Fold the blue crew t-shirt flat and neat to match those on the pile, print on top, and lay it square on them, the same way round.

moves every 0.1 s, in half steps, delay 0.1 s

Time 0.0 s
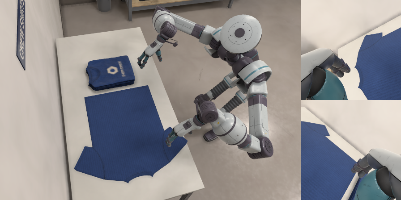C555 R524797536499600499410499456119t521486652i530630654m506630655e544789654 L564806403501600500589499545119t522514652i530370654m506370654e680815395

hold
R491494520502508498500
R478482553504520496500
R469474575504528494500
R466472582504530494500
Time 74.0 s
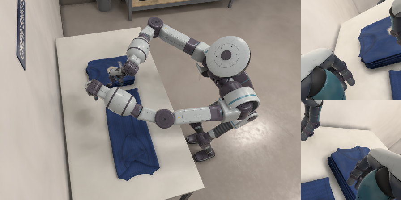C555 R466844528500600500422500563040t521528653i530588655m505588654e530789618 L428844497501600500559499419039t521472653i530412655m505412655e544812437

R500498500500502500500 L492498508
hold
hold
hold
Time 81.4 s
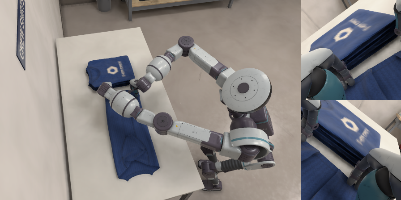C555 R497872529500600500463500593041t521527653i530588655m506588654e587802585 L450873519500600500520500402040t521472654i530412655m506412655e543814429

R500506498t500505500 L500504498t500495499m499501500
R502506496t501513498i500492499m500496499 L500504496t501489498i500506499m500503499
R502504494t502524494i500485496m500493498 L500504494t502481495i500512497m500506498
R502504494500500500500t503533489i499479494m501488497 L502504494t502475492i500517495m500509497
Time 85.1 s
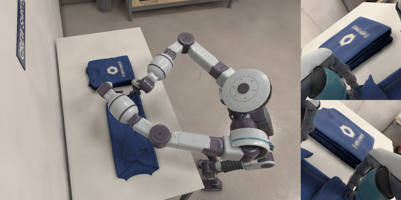C555 R501857517500600500463500593000t522553650i528572654m505570653e584791580 L453858507500600500520500402000t526446651i535430655m506435652e537810406

R507458470e491428472 L507458468
R508452466502500500500e493422472 L508454466502500500500
R510448464e493430470 L512450461
R512456463e493446472 L510454460502500500500
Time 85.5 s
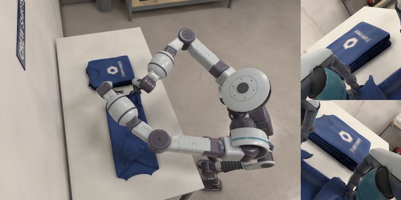C555 R503847510499600502463498593000t522553650i528572654m505570653e582778575 L454848500499600502520502402000t526446651i535429655m505436651e536806396

R508456462502498500500e491450468 L508456462m501506498
R510460460 L510460460502500500500
R510456458502498500500 L510456458
R510454458502500500500 L512454453504500500500t501472486i494523490
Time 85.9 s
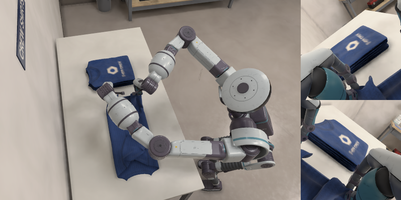C555 R505838502499600503462497593000t522553650i528572654m505570653e580769570 L456839492499600503520503402000t525446651i535430655m506436652e535802385

R512456455504500500500 L514456453
R512458453504500500500 L512458453504500500500e506484450
R512460451504498500500e488458458 L512458453t501471487i489517492m501507497e508480450
R512460451e496438452 L512458449502500500500t501471486e510482448
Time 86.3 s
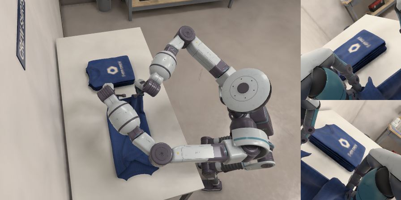C555 R507829492498600505462495592000t522553650i528572654m505570653e577763563 L459830482498600505521506402000t525445651i539435653m506436652e536800374

R514460449502500500500e496442452 L514460449502500500500i492520491e510488450
R514458449504500502500 L514460447504500500500i499524489e510490452
R514462449504498500500 L514464447504500500500e512492449
R512464447504498500500 L512466447504500500500e512492451
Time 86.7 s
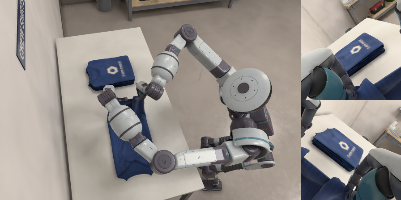C555 R510821482497600508461492592000t522553650i528572654m505570653e575752553 L462821471497600508521508403000t522445651i524430654m506435653e538796363

R512466447 L512466447e514492453
R514468445504498500500 L514466445504500500500e514494453
R516470445 L516470443e520496447
R514474443504498502500 L516474443504498500500
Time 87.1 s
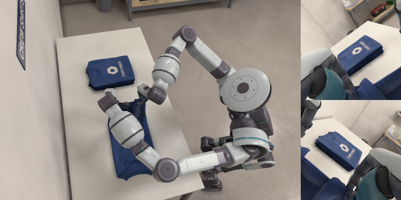C555 R512814471497599510460490591000t522553650i528572654m505570653e572747544 L464814461497599510521511403000t522445651i525430654m506435653e541795353

R514480445e496466444 L514480443
R514488445504500500500e503454438 L514488443504500502500
R516494445504500500500e499464436 L514494443
R516502445504498500500e492484444 L514504443504500500500
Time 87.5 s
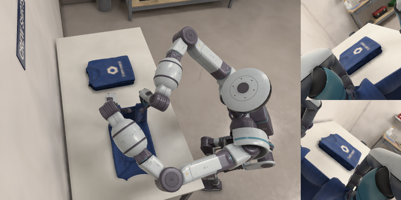C555 R515810459496599513460487591000t522553650i528573654m505570653e571740532 L467811449495599513521514403000t523446651i525430655m506435653e545795342

R514510445504498502500 L514510445
R512516447 L514518445504500500500
R514520445502498500500 L514520443
R514522449502498500500 L512522447504500500500
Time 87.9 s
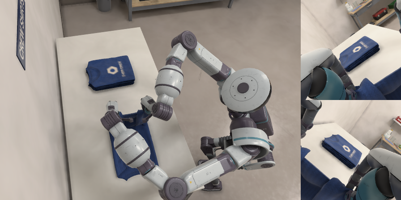C555 R518812448495599515459484590000t522553650i528573654m505570653e569739521 L470813437495599516522516404000t523446651i526430655m506435653e550799331

R509516468 L509516468502500500500
hold
R500498502500500500500
hold
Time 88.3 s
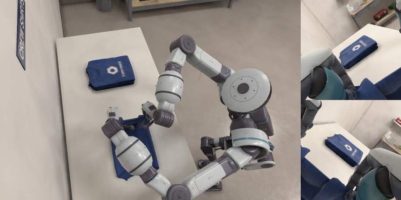C555 R519815442495599516458483589000t522553650i528573654m505570653e566740514 L471815431495598517522518404000t523446651i526430655m506435653e554802325

R500500500
hold
L500500496
R498500498 L498500496
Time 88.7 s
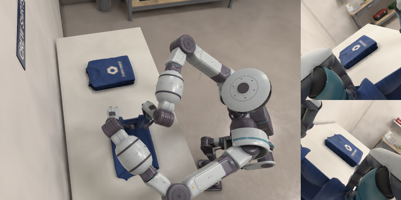C555 R519815442495599516458483589000t522553650i528573654m505570653e566740514 L471815431495599517522517404000t523446651i526430655m506435653e553802325

hold
hold
hold
hold
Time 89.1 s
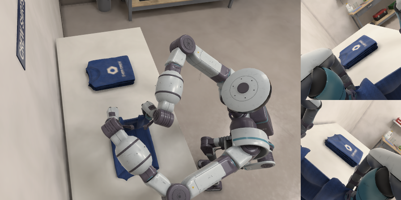C555 R519815442495599516458483589000t522553650i528573654m505570653e566740514 L471815431495599517522517404000t523446651i526430655m506435653e553802325

hold
hold
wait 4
Le506486494
Le506466492
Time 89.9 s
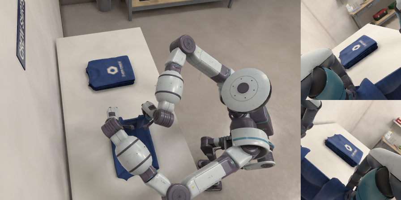C555 R519815442495599516458483589000t522553650i528573654m505570653e566740514 L471815431495599517522517404000t523446651i526430655m506435653e553802325

Le511452487
L502500500e513452487
Le514450489
Le510454494
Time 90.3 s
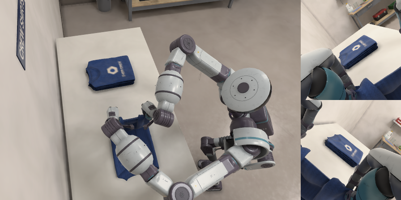C555 R519815442495599516458483589000t522553650i528573654m505570653e566740514 L471815431495599516522517404000t523446651i526430655m506435653e555794323

Re500504502 Le510452496
Le510458498
hold
hold
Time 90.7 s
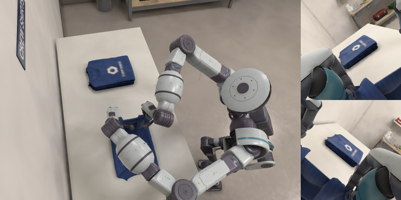C555 R519815442495599516458483589000t522553650i528573654m505570653e566740514 L471815431495599516522517404000t523446651i526430655m506435653e557784322

hold
hold
hold
R507512480502500502500e497496474 L505512480502500500500
R512524457 L512524457
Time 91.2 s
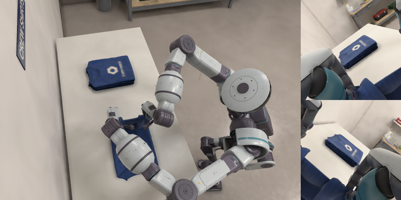C555 R519815442495599516458483589000t522553650i528573654m505570653e566740514 L471815431495598517522517404000t523446651i526430655m506435653e558784322

R514532443504498500500 L513532441504500502500
R512532443504498500500 L511534441504500502500e532522455
R512534449504500502500 L512536447504500500500
R514534453504500502500 L512534453504500500500
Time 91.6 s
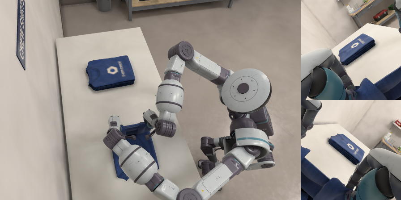C555 R522822431494598519458480588000t522553650i528573654m505570653e563742503 L473822419494598519522520404000t523446651i526430655m506435653e563788313

R514536453 L514534453
R512536451502498500500 L514538451502498500500
R510538454502498500500e484532453 L512538451502498500500e531518467
R512536455e484534455 L510538456504500500500e529518471
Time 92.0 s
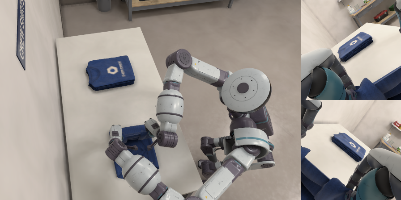C555 R524829421494598521457478588000t522553650i528573654m505570653e560746492 L476830410494598521523522405000t523446651i526430655m506435653e569794306

R512538459502500502500e488530454 L510538458
R510538462502498502500 L510540460502500500500
R510540460502498500500 L510540460502500500500
R510540460502500500500 L508540460
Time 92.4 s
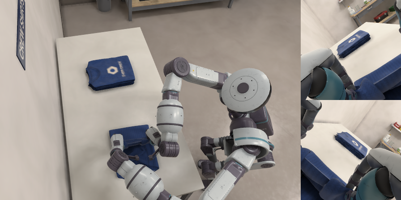C555 R526837412493597523457477587000t522553650i528573654m505570653e557753482 L478838401493597523522524405000t523446651i526430655m506435653e575798300

R508540464502500500500 L508540464502500500500
R508540466 L508540466
R509540468500498502500 L509542468502500502500e521514483
R509542470e494534462 L509544470
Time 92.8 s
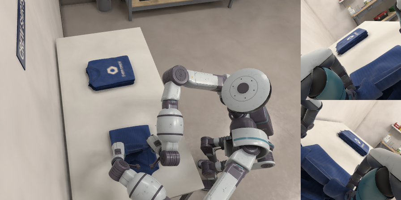C555 R528846405493597524457476587000t522553650i528573654m505570653e556759473 L480846393493597524522525406000t523446651i526430655m506435653e579803295

R509544472e491542470 L507546470
R507550474502500500500 L505552472
R505564476e491554468 L505564474
R505574478e487566477 L507574478
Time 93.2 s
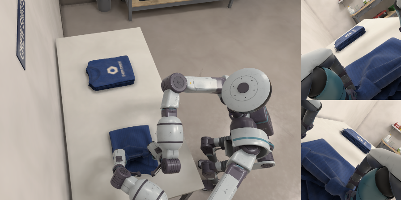C555 R529855399493597525457474586000t522553650i528573654m505570653e555766466 L481857387493597525522526406000t523446651i526430655m506435653e583806292

R503552486 L503552486
hold
hold
L502498502
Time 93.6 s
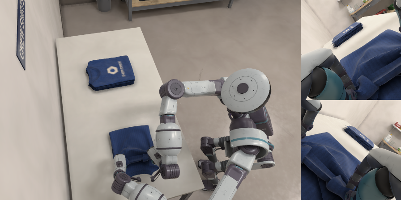C555 R530864396493596525456474586000t522553650i528573654m505570653e553775462 L482865384493597525522526406000t523446651i526430655m506435653e585810291

hold
hold
L498502500
L500502502
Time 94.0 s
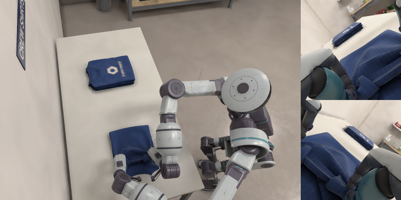C555 R530864396492597525456474586000t522553650i528573654m505570653e553775462 L482866384493597524522525406000t523446651i526430655m506435653e585810291

L500500504
L500500502
L500500500502500500500
hold
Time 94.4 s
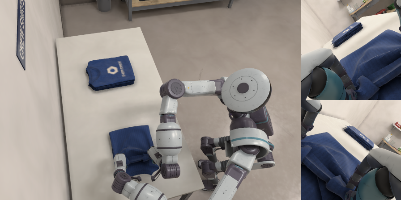C555 R530864396492597525456474586000t522553650i528573654m505570653e553775462 L482866385493597524522526406000t523446651i526430655m506435653e584810291

R500502500498500500500t503521491i501480492m502492496 L500500500498500500500t503474487i503523490m500507496
R500502502494498498500t502515495i501484495m501494498e493508518 L498500504494500498500t501487494i503515494m500502498
R500502506492498496500t501513495i501486495m501495498e487518529 L498500506492500498500t499503500i503504498m500496501
R498502508492498496500t500504499i501492497m500498499 L498502506492500496500t499511502i503496500m500491502
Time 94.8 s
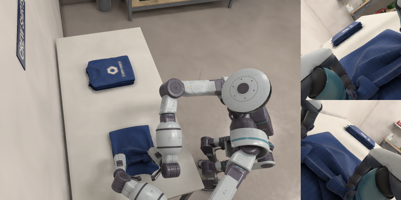C555 R530864396493597522455477586000t523552651i529572655m506570654e552776464 L482866385493597523522524405000t523447652i527430655m506435652e584810292

R498500506492498496500t499494501i501500499m500503500e489516529 L498502506492500496500t498509502i503499500m500493503
R500502504492498496500t498489502i501504500m500506500e489520529 L498504504492500496500t499511501i503494500m500492501
R498502504492498498500t499490502i500504501m500505501e489522531 L498500504492500498500t500505500i501497500m500497500e490488506
R498502504492498498500t499491502i500506501m500506501 L498500506490500498500t500505500i500495500m500495500
